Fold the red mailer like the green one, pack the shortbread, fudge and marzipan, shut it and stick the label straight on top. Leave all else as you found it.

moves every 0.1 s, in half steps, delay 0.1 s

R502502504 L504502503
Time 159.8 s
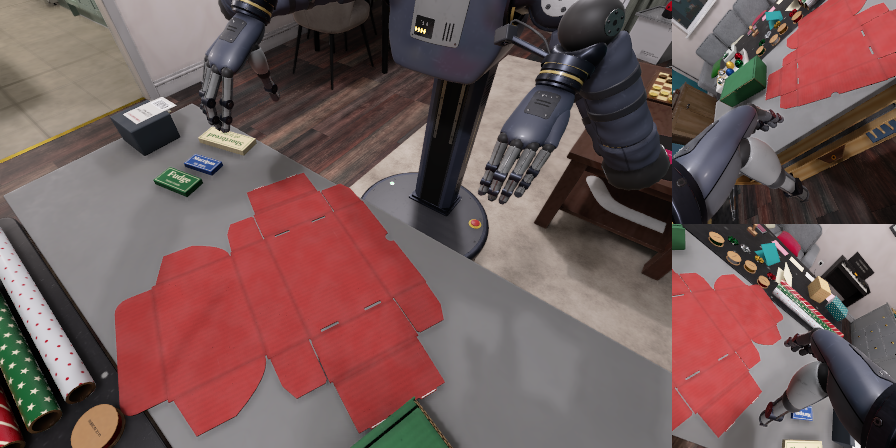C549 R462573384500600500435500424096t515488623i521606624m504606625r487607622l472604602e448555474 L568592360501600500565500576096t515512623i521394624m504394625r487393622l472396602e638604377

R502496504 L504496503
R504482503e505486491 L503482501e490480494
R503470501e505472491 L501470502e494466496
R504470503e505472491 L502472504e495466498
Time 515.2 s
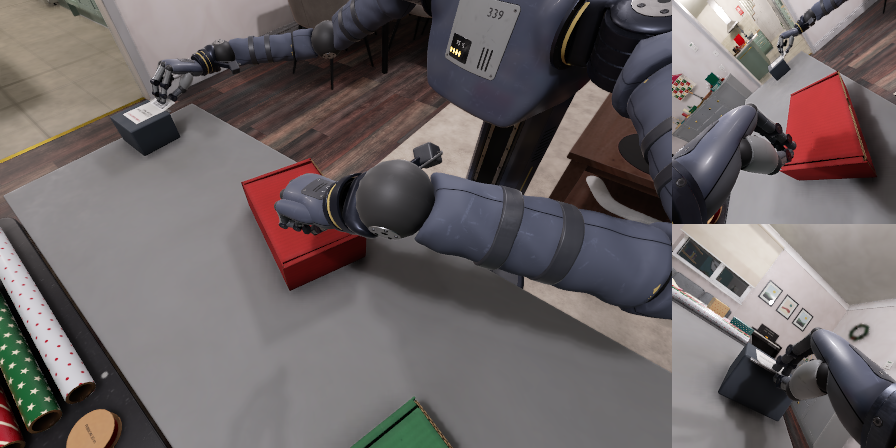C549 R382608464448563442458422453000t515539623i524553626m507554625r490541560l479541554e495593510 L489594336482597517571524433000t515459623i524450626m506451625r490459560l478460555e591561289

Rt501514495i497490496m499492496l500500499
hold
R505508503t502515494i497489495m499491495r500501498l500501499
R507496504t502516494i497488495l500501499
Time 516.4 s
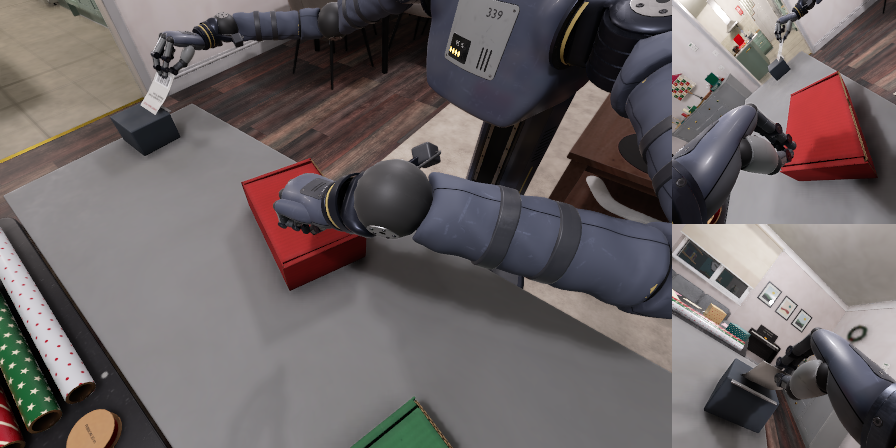C549 R388590470448564443457423452000t515541623i523550625m505552624r489542557l478541552e503582526 L489595336483597517571524433000t515459623i524450626m506451625r490459560l478460555e591561289

R569478445496506502500
R579492423496508502500e528490523
R583498414498508503500e516474523
R585500413498508503500e502462520
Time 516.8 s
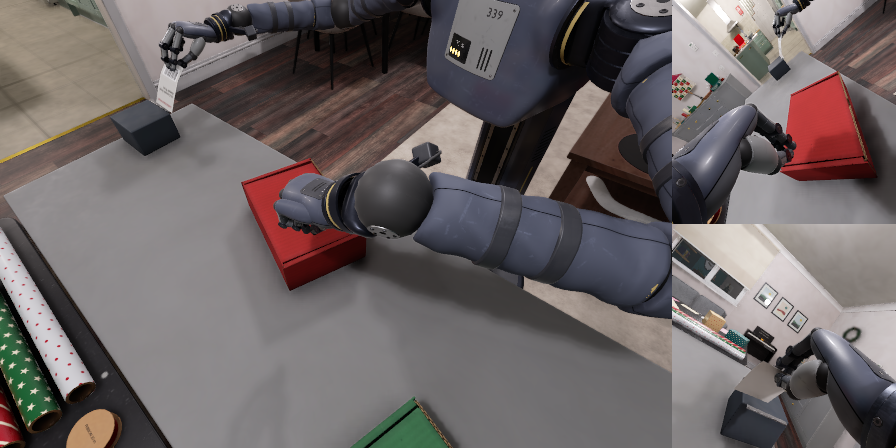C549 R403585457444562445456422456000t515541623i523550625m505552624r489542557l478541552e512579534 L489594336483597517571524433000t515459623i524450626m506451625r490459560l478460555e591561289

R585502413495508504500e485450514
R585500413495508504500e467444504
R583502417496508502500e454452492
R581502420498510503500e449480477
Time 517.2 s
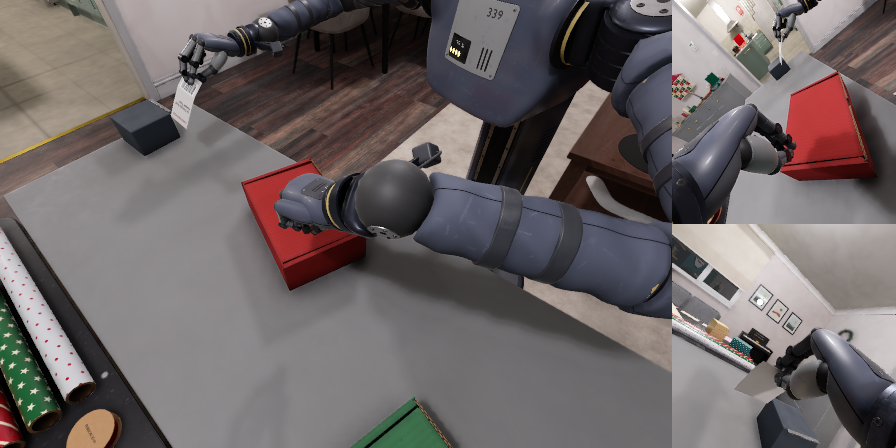C549 R420585436439560447455420460000t515541623i523550625m505552624r489542557l478541552e509567537 L489594336483597517571524433000t515459623i524450626m506451625r490459560l478460555e591561289

R580500419498510503500e452532458
R578498414498510503500e463588441
R580502410498508503500e469620422
R581502408498506503500e475626404
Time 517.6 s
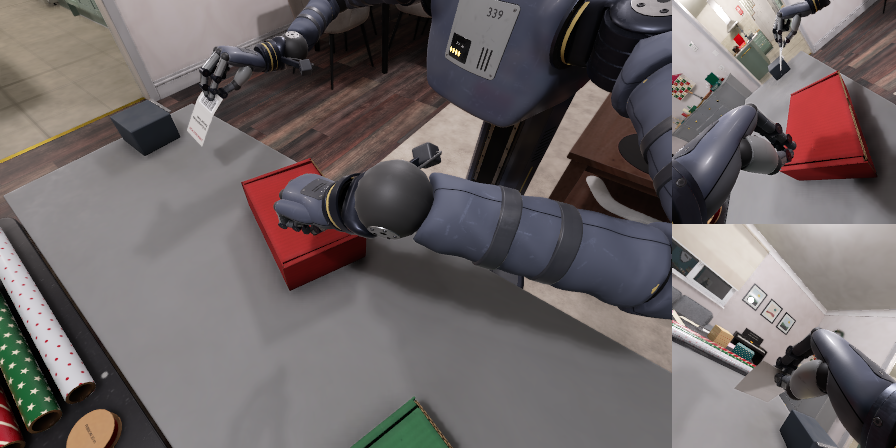C549 R437584417434557451455418466000t515541623i523550625m505552624r489542557l478541552e502580527 L489594336483597517571524433000t515459623i524450626m506451625r490459560l478460555e591561289

R581504408498508503500
R580502410498508503500
R580502410498508503500
R580502410498508503500
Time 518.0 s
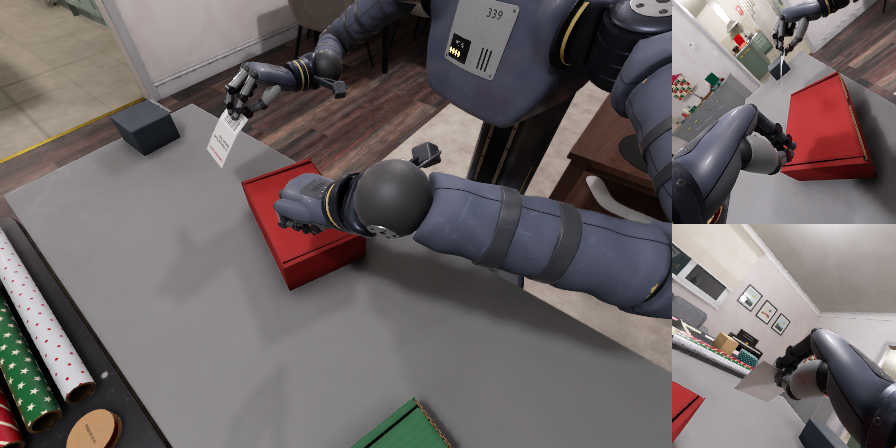C549 R454584396430554454455416470000t515541623i523550625m505552624r489542557l478541552e500604502 L489594336483597517571524433000t515459623i524450626m506451625r490459560l478460555e591561289

R581502408498508503500
R581500408495508504500
R581502408495508504500
R580502410498508503500
